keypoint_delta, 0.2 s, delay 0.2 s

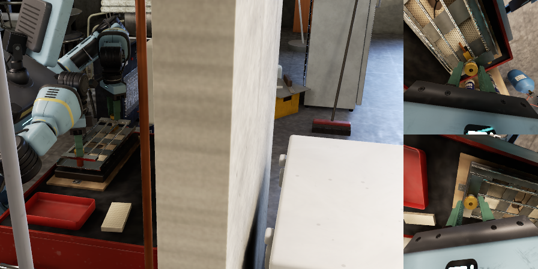R -361 693 1446, 0 100 0, -26 0 96, 35. L -299 693 1734, 0 100 -1, -57 1 82, 35. Base. Camera 798, 1 40 91, 100 -1 0

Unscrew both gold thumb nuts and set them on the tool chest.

R500500499450500513549499491 L501500500548500507448499494 B500500500
